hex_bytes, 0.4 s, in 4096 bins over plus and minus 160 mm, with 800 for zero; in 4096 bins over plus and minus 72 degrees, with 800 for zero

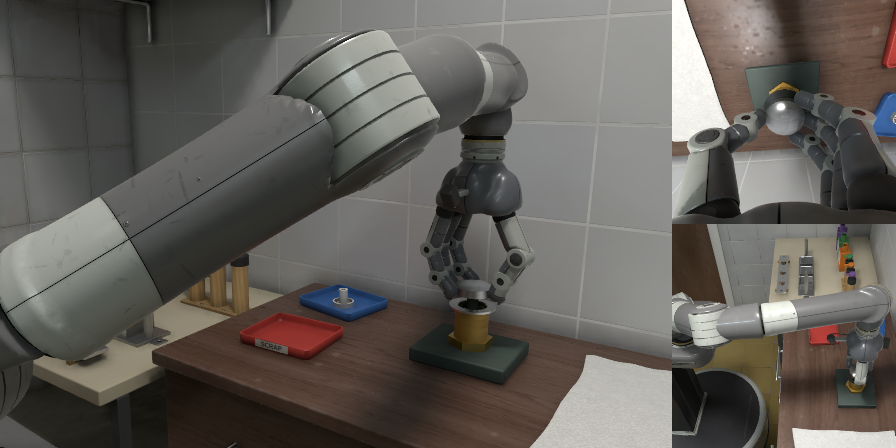R 201 251 805, 0 100 0, -75 0 66, 46, tips 0 -35 175, 30 22 176, 0 34 178, -30 18 176. Base. Camera 369, 0 20 98, 100 -1 0

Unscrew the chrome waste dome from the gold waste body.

7FF802800809802369C9080075F82C8008468128008C883D800800800800800800
